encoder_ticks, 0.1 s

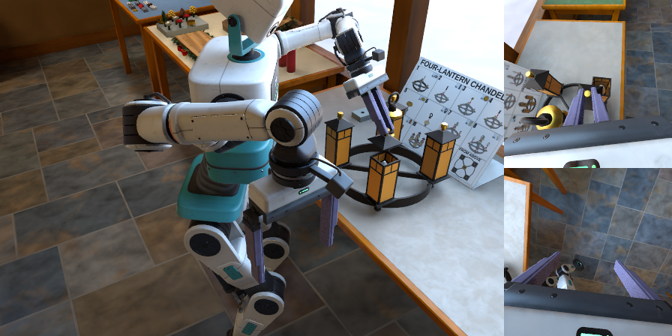R joints 31 126 -23 81 -61 106 -152, 234 -619 1145, 0 0 -100, -77 -64 0, 128. L joints 98 28 -79 118 -104 77 53, 454 -23 1035, 44 -37 -82, -64 -77 0, 17. Torso joints 326. Base. Camera 264 -1138 1701, -14 80 -59, 99 13 -5
2398,3483,1784,2966,1356,3254,319,128,3167,2363,1144,3385,865,2928,2647,17,326,0,0,2048

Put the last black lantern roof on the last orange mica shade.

2399,3484,1784,2967,1356,3255,319,128,3182,2293,1124,3344,851,2921,2681,1,326,0,0,2048
